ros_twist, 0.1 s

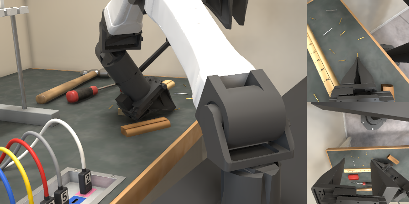R 306 -249 192, 5 1 -100, -2 100 1, 75. L 407 -122 14, -19 -53 -82, -93 36 -2, 1. Camera -88 706 310, 53 -80 -28, -84 -54 -4

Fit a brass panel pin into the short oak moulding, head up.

right_twist: {linear: {x: 0.000, y: 0.000, z: 0.000}, angular: {x: 0.00, y: 0.00, z: 0.00}}
right_gripper: {position: 0.075}
left_twist: {linear: {x: -0.002, y: 0.006, z: 0.058}, angular: {x: -0.07, y: -0.14, z: -0.14}}
left_gripper: {position: 0.000}
